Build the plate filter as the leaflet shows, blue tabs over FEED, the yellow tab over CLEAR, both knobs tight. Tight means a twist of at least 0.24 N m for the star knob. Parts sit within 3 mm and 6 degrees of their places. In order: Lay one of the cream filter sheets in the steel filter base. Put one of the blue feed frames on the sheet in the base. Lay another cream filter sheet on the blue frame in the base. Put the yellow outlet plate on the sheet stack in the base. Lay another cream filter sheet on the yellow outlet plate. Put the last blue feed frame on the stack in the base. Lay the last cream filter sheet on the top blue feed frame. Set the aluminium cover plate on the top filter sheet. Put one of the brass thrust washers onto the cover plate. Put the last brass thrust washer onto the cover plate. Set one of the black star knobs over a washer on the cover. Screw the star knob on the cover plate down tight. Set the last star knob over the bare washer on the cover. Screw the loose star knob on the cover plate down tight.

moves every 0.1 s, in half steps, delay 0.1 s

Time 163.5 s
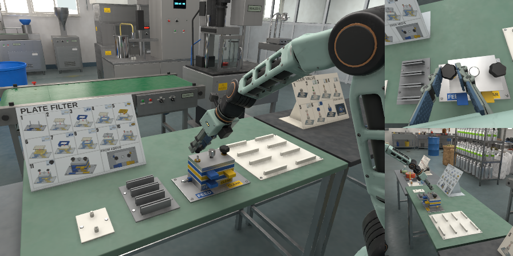C523 R512603461463580548580500560034e570506356

hold
R499510503
R498520504
R499524503
R500520500
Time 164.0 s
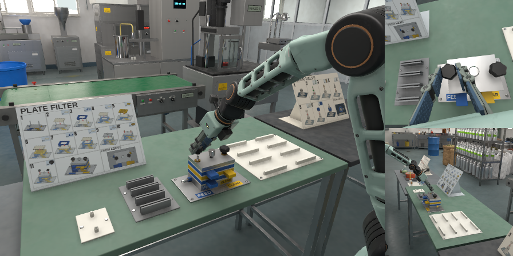C523 R512605462464580548580500560034e569507357

R502518499
R500516500
hold
hold
hold
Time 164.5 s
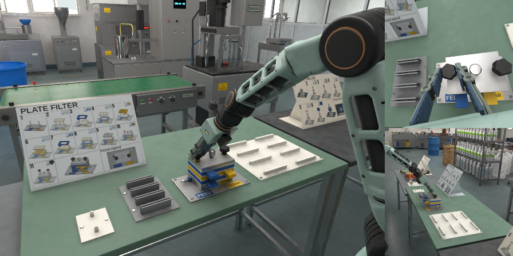C523 R512610461464580548580500560035e568508359

R498496501502500499512
hold
hold
hold
R500502500498498497500
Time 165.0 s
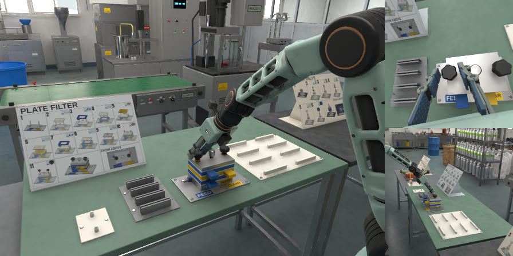C523 R512609462464580549580500560047e568508359

R498500501494484483500
R498500501490468468500
R498500501490456460500
R500500504492444456500
R499498503494422455500
